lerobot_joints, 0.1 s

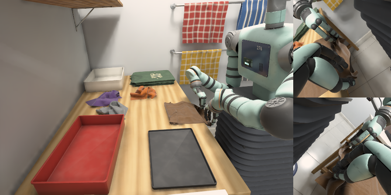R joints 2 -2 -4 131 110 -152 1, 280 -96 790, -5 13 -99, -1 99 14, 0, tips 10 34 105, 18 38 104, 3 42 106. L joints 68 55 -89 133 59 -43 30, 288 38 790, -5 -5 -100, -10 99 -5, 23, tips 13 -21 104, 17 -56 106, 3 -57 105. Torso joints 209. Base. Camera 619 715 1258, -4 -90 -43, -100 6 -5
{"right_j1.pos": 1.6, "right_j2.pos": -2.3, "right_j3.pos": -3.7, "right_j4.pos": 131.0, "right_j5.pos": 110.3, "right_j6.pos": -151.6, "right_j7.pos": 0.6, "right_grip.pos": 0, "right_thumb_x.pos": 9.9, "right_thumb_y.pos": 33.6, "right_thumb_z.pos": 104.6, "right_index_x.pos": 18.0, "right_index_y.pos": 38.4, "right_index_z.pos": 104.2, "right_middle_x.pos": 2.6, "right_middle_y.pos": 41.8, "right_middle_z.pos": 105.6, "left_j1.pos": 67.8, "left_j2.pos": 54.8, "left_j3.pos": -89.5, "left_j4.pos": 132.5, "left_j5.pos": 58.6, "left_j6.pos": -43.0, "left_j7.pos": 30.2, "left_grip.pos": 29, "left_thumb_x.pos": 13.1, "left_thumb_y.pos": -21.1, "left_thumb_z.pos": 104.5, "left_index_x.pos": 17.4, "left_index_y.pos": -56.2, "left_index_z.pos": 105.5, "left_middle_x.pos": 3.5, "left_middle_y.pos": -57.5, "left_middle_z.pos": 105.4, "t1.pos": 209.4, "forward.pos": 0.0, "left.pos": 0.0, "turn_left.pos": 0.0}

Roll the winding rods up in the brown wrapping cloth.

{"right_j1.pos": 1.6, "right_j2.pos": -2.3, "right_j3.pos": -3.7, "right_j4.pos": 131.0, "right_j5.pos": 110.3, "right_j6.pos": -151.6, "right_j7.pos": 0.6, "right_grip.pos": 0, "right_thumb_x.pos": 16.3, "right_thumb_y.pos": 61.9, "right_thumb_z.pos": 90.3, "right_index_x.pos": 14.8, "right_index_y.pos": 22.1, "right_index_z.pos": 95.6, "right_middle_x.pos": 4.4, "right_middle_y.pos": 30.9, "right_middle_z.pos": 99.4, "left_j1.pos": 67.8, "left_j2.pos": 54.8, "left_j3.pos": -89.5, "left_j4.pos": 132.5, "left_j5.pos": 58.6, "left_j6.pos": -43.0, "left_j7.pos": 30.2, "left_grip.pos": 27, "left_thumb_x.pos": 12.9, "left_thumb_y.pos": -21.4, "left_thumb_z.pos": 104.6, "left_index_x.pos": 18.3, "left_index_y.pos": -55.9, "left_index_z.pos": 106.3, "left_middle_x.pos": 3.0, "left_middle_y.pos": -56.4, "left_middle_z.pos": 105.4, "t1.pos": 209.4, "forward.pos": -0.2, "left.pos": 0.0, "turn_left.pos": 0.0}
